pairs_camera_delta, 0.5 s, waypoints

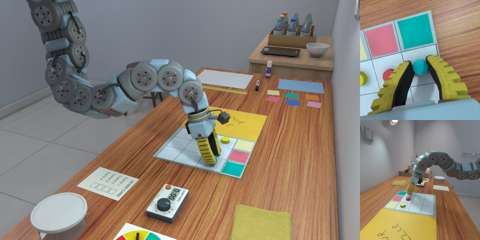R 101 114 933, 32 90 31, -38 42 -82, 25. Camera 549, -1 -89 -45

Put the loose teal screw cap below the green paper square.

position x=-3 y=+7 z=+3 rotation rx=+0.1 ry=-0.1 rz=+0.2 grip=+23
